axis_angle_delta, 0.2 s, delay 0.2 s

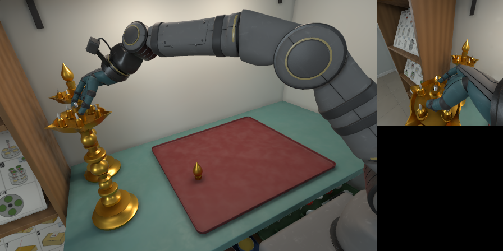R 504 454 1215, -22 67 -71, 95 31 0, 32, tips 13 8 105, 13 70 105, 5 36 62. Base. Camera -20 394 1378, 82 -33 -47, -42 -90 -10

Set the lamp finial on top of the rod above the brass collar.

position: 1.1 -3.2 2.8; gripper: 3.2; thumb: 0.0 0.0 0.0; index: 0.0 0.0 0.0; middle: 0.0 0.0 0.0
base: 0.0 0.0 0.0
